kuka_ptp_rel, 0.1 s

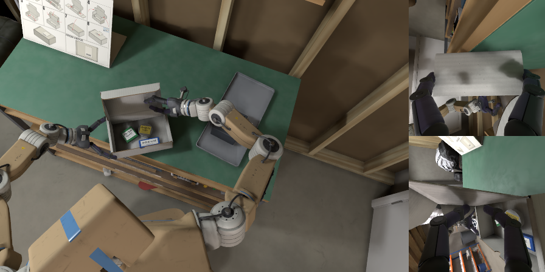R joints 62 50 -69 88 -28 13 -117, 549 -170 141, 48 78 -41, -21 -35 -91, 25, tips 0 -21 147, 0 20 146. L joints 78 14 -112 53 -15 44 -30, 488 3 42, -6 -84 -53, 100 -7 0, 126, tips 0 86 138, 0 -82 140. Torso joints 491. Base. Camera -7 -122 1230, 32 -18 -93, -28 -96 9

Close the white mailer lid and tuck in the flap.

R: PTP_REL {A1 -1.80, A2 3.21, A3 0.56, A4 4.18, A5 1.03, A6 -0.66, A7 0.52}
R: GRIP(26.7)
L: PTP_REL {A1 0.01, A2 0.04, A3 0.00, A4 0.08, A5 0.01, A6 -0.04, A7 0.00}
